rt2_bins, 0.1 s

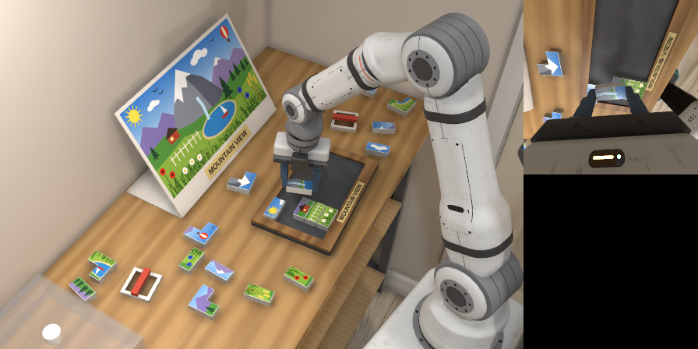R 485 -58 89, 0 1 -100, -87 -50 0, 55. Base. Camera -88 724 1136, 45 -52 -73, -75 -66 0

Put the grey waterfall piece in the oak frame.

0 125 116 124 128 127 115 140 128 128 128
